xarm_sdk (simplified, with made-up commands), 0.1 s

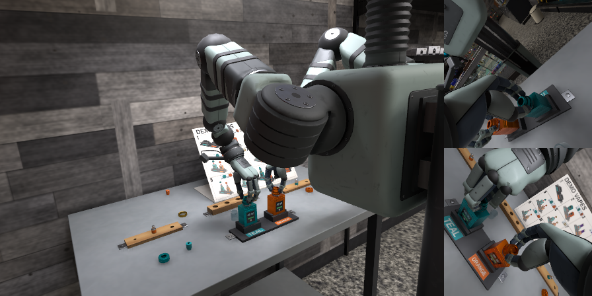R 403 -50 107, 0 1 -100, 98 21 0, 18, tips 13 23 104, 21 53 106, 5 55 105, -9 36 47. L 405 63 107, -1 0 -100, 98 20 -1, 18, tips 13 -24 104, 21 -55 105, 5 -56 105, -8 -36 47. Base. Camera -240 497 451, 85 -48 -24, -50 -86 -7
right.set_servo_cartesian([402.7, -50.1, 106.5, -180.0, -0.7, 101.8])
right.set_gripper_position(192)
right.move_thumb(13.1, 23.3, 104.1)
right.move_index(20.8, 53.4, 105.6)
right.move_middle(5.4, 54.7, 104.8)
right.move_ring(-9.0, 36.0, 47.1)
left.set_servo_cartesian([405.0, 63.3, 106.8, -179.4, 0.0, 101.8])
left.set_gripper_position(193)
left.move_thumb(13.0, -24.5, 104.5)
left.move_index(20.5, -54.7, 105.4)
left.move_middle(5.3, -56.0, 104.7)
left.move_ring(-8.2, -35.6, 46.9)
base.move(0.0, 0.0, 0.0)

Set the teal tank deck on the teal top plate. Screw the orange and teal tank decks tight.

right.set_servo_cartesian([402.7, -48.3, 105.9, -179.9, -0.7, 82.8])
right.set_gripper_position(34)
right.move_thumb(15.0, 33.8, 101.3)
right.move_index(19.3, 47.1, 103.8)
right.move_middle(5.2, 49.9, 103.1)
right.move_ring(-9.0, 36.1, 47.0)
left.set_servo_cartesian([404.3, 62.0, 105.4, -179.6, -0.5, 82.8])
left.set_gripper_position(35)
left.move_thumb(12.9, -34.0, 102.1)
left.move_index(19.6, -49.6, 104.1)
left.move_middle(5.2, -50.9, 103.8)
left.move_ring(-8.2, -35.6, 46.8)
base.move(0.1, 0.0, 0.0)
